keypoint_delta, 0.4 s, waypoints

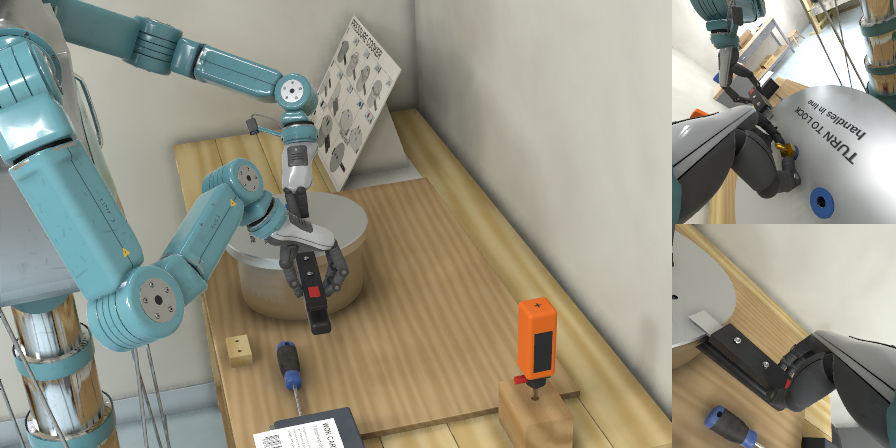R -95 836 1389, 0 100 0, 99 0 15, 27, tips 15 24 124, 21 65 125, 4 66 125. L -128 846 1627, 0 100 0, -5 0 100, 10, tips 17 -29 106, 18 -64 107, 7 -45 63. Base. Camera 994, -3 46 88, 100 7 0

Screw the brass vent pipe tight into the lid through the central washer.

R500500500514500503485500498t503520495i500485495m500496499 L498501502479500497523500506t500502500i500499500m500500502
